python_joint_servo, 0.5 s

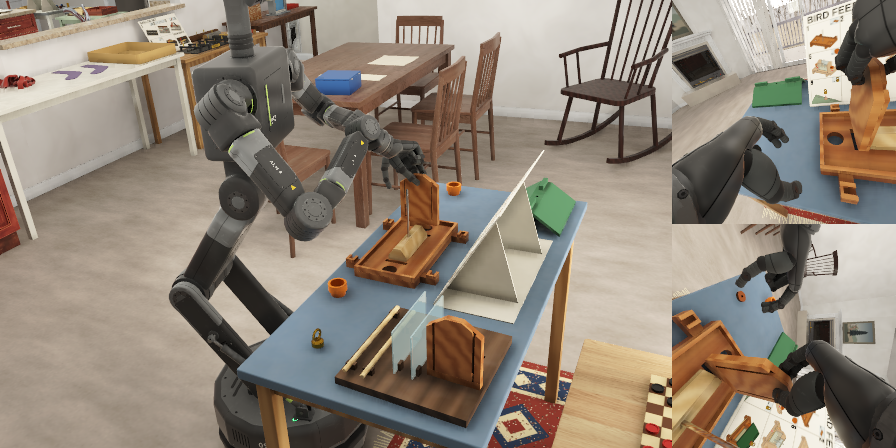R joints 41 17 -59 116 18 -75 -18, 442 38 188, 61 -16 -78, 24 97 -1, 10, tips 16 33 124, 23 59 125, 6 58 125, -10 43 56, -22 42 50. L joints 5 53 -37 133 8 -64 82, 371 189 113, 18 -33 -92, -96 -25 -10, 60, tips 15 -9 124, 24 -84 125, 7 -84 125, -9 -40 66, -21 -40 59. Torso joints 362. Base. Camera 655 -1562 860, -25 86 -44, 97 24 -8
right.servo_j([0.716, 0.293, -1.037, 2.021, 0.313, -1.308, -0.306])
right.gripper.move(0.010)
right.move_thumb(0.016, 0.033, 0.124)
right.move_index(0.023, 0.059, 0.125)
right.move_middle(0.006, 0.058, 0.125)
right.move_ring(-0.010, 0.043, 0.056)
right.move_little(-0.022, 0.042, 0.050)
left.servo_j([0.088, 0.927, -0.639, 2.323, 0.147, -1.115, 1.425])
left.gripper.move(0.060)
left.move_thumb(0.015, -0.009, 0.124)
left.move_index(0.024, -0.084, 0.125)
left.move_middle(0.007, -0.084, 0.125)
left.move_ring(-0.009, -0.040, 0.066)
left.move_little(-0.021, -0.040, 0.059)
torso.move(0.362)
base.move(0.000, 0.000, 0.000)

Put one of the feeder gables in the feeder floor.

right.servo_j([0.706, 0.302, -1.040, 2.016, 0.320, -1.277, -0.317])
right.gripper.move(0.000)
right.move_thumb(0.017, 0.056, 0.115)
right.move_index(0.021, 0.046, 0.121)
right.move_middle(0.005, 0.048, 0.120)
right.move_little(-0.021, 0.041, 0.051)
left.move_little(-0.021, -0.039, 0.059)
